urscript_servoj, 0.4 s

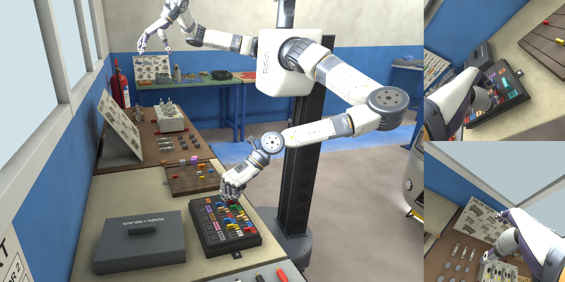R joints 100 24 -69 92 -115 99 -118, 594 -64 1262, 0 0 -100, 100 0 0, 96, tips 15 -12 123, 21 106 124, 4 106 125, -13 107 122, -28 104 102. L joints -47 63 18 116 30 -36 40, 390 465 855, 9 4 -100, -99 -11 -10, 3, tips 15 -36 123, 15 -63 126, 7 -45 63, -10 -43 56, -22 -42 51. Torso joints 763. Base. Camera 579 1133 1352, -17 -90 -39, -98 19 0
servoj([1.7372, 0.4266, -1.2099, 1.6137, -2.0025, 1.7236, -2.0681]) # right
rq_move(0) # right
set_thumb([0.015, -0.012, 0.123]) # right
set_index([0.021, 0.106, 0.124]) # right
set_middle([0.004, 0.106, 0.125]) # right
set_ring([-0.013, 0.107, 0.122]) # right
set_little([-0.028, 0.104, 0.102]) # right
servoj([-0.8128, 1.0951, 0.3177, 2.0313, 0.5154, -0.6247, 0.7035]) # left
rq_move(248) # left
set_thumb([0.015, -0.036, 0.123]) # left
set_index([0.015, -0.063, 0.126]) # left
set_middle([0.007, -0.045, 0.063]) # left
set_ring([-0.010, -0.043, 0.056]) # left
set_little([-0.022, -0.042, 0.051]) # left
set_torso([0.763])
set_base([0.000, 0.000, 0.0000])

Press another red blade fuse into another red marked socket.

servoj([1.7380, 0.4225, -1.2111, 1.6088, -2.0032, 1.7233, -2.0692]) # right
servoj([-0.7996, 1.1077, 0.2986, 2.0189, 0.5270, -0.6297, 0.7014]) # left
rq_move(255) # left
set_thumb([0.020, -0.070, 0.105]) # left
set_index([0.024, -0.019, 0.100]) # left
set_middle([0.006, -0.045, 0.063]) # left
